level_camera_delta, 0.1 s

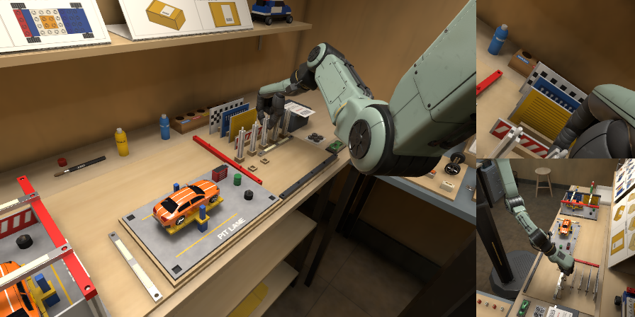R 124 386 760, -4 100 4, -66 -6 75, 0, tips 20 43 149, 21 72 150, 8 53 89, -13 49 78. Base. Camera 1292, 5 57 82, 100 -8 0

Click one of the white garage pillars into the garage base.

R500488500500500500499t501512497i501489497m500499496r500500497 B500500500
